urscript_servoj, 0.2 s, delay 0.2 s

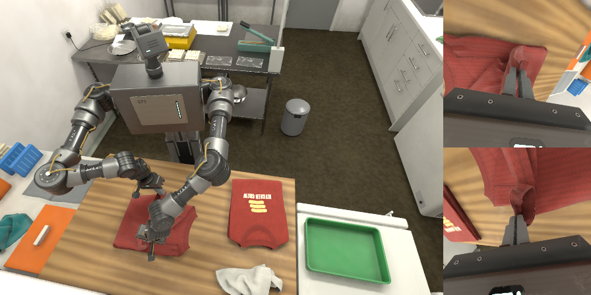R joints 82 17 -101 130 -69 -23 30, 358 -47 149, 6 29 -96, -20 -94 -29, 2. L joints 88 -2 -114 64 -43 23 -27, 572 -83 145, -10 -46 -88, -18 -87 47, 7. Torso joints 900. Base. Camera 864 252 1143, -61 0 -79, 4 100 -3
servoj([1.4332, 0.2944, -1.7573, 2.2611, -1.2129, -0.4041, 0.5181]) # right
rq_move(249) # right
servoj([1.5394, -0.0302, -1.9813, 1.1117, -0.7552, 0.4036, -0.4780]) # left
rq_move(240) # left
set_torso([0.900])
set_base([0.000, 0.000, 0.0000])

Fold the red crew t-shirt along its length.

servoj([1.4520, 0.1675, -1.7985, 2.1326, -1.2254, -0.3506, 0.5412]) # right
rq_move(245) # right
servoj([1.5207, 0.0193, -2.0003, 1.1209, -0.7369, 0.4082, -0.5184]) # left
rq_move(241) # left
set_base([0.000, 0.000, -0.0001])
